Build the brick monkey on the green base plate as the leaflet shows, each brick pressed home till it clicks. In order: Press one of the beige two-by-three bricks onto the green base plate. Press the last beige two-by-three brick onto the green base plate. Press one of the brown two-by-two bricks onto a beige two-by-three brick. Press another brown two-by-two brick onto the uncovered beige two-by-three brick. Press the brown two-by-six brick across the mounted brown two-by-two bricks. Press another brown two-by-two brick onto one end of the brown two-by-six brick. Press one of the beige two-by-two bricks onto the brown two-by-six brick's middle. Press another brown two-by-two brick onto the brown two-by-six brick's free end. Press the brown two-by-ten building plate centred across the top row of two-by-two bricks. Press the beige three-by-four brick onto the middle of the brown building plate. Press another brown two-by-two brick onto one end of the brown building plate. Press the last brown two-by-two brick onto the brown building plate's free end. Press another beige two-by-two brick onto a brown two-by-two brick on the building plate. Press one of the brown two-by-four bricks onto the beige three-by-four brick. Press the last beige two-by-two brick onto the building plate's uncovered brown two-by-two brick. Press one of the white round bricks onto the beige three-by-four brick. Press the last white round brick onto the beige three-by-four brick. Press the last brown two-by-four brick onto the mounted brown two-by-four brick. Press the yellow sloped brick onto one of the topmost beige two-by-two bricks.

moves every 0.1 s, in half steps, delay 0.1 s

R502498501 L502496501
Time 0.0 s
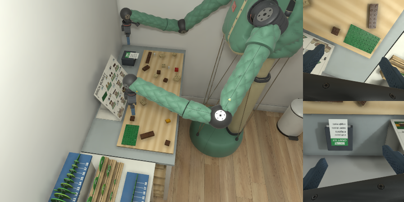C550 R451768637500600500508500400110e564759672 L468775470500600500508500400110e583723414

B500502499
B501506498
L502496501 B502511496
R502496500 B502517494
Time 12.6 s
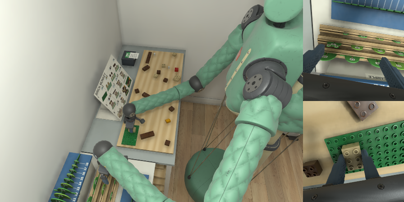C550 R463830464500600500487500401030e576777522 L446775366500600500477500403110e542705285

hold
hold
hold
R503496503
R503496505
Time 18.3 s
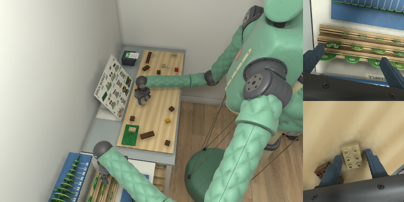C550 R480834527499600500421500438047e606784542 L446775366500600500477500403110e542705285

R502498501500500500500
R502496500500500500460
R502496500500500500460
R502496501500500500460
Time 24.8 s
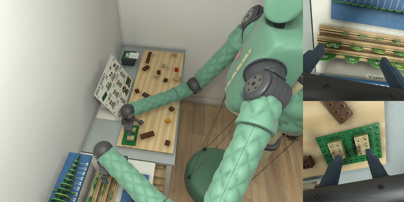C550 R461818459500600500486500401047e572775520 L446775366500600500477500403110e542705285

R500498617
R500500615500502500500
R501512605
R502526590e504494549
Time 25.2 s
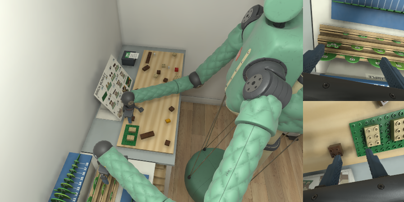C550 R461819482500600500485500401047e577776533 L446775366500600500477500403110e542705284

R502540557e501494529
R502544524
R503530503
hold
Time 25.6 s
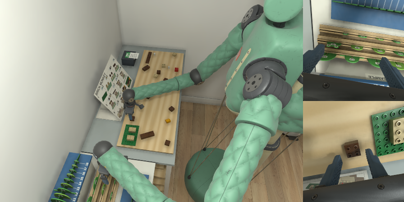C550 R461827489500600500485500401047e579776537 L446775366500600500477500403110e542705284

hold
hold
R502514501
R502528501
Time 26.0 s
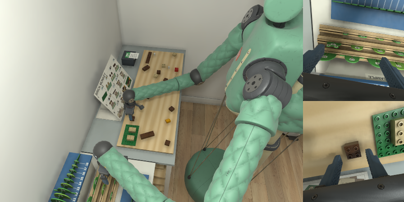C550 R461828490500600500485500401047e579776537 L446775366500600500477500403110e542705284

R504532501
R504526501
R502516501
R502504501
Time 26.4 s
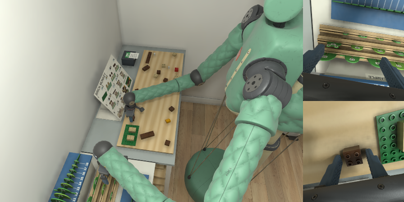C550 R461834490500600500485500401047e580776536 L446775366500600500477500403110e542705284

hold
R502496501500500500460
R502498501500500500460
R502498501500500500460
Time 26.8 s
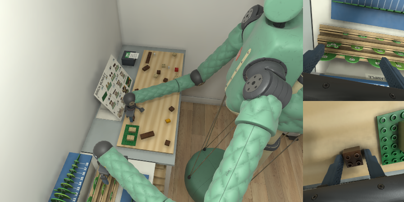C550 R461834490500600500485500401031e580776536 L446775366500600500477500403110e542705284

R502498501500500500490
R502492500500500500490
R501468498500500500490
R501442489
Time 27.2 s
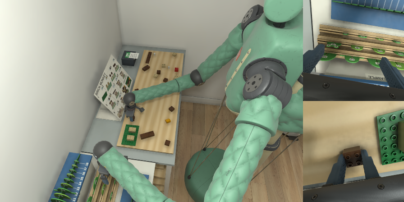C550 R461832489500600500485500401030e579776536 L446775366500600500477500403110e542705284

R501432461
R502440427
R501466405500498500500
R501490403
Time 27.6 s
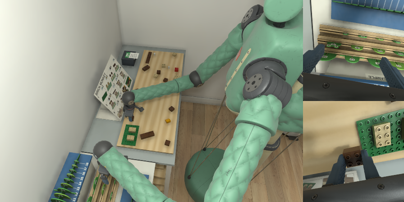C550 R461821476500600500486500401030e576776530 L446775366500600500477500403110e542705284

R502508423
R502516450
R503520479
R502514493
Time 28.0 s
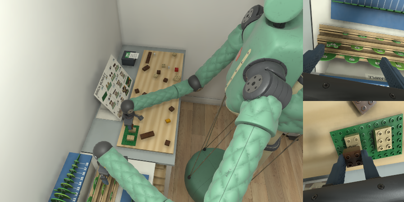C550 R461824464500600501486501401030e574776522 L446775366500600500477500403110e542705285

R502506501
hold
hold
R502500501
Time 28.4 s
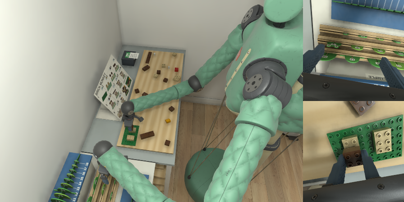C550 R461826464500600500486500401030e574776522 L446775366500600500477500403110e542705285

R500502502500498500500
R501506504
R503506503
R502512501
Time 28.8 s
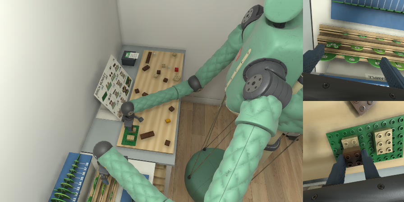C550 R461827464500600500487500401030e574776522 L446775366500600500477500403110e542705285

R502518501
R502514501
R502512501
hold
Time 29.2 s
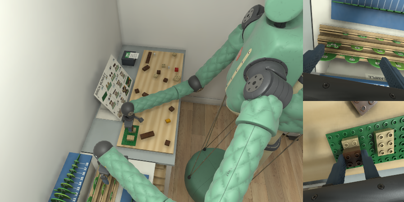C550 R461828464500600500487500401030e574776521 L446775366500600500477500403110e542705285

hold
R502506501
R502500501498500500511
R502498501
hold
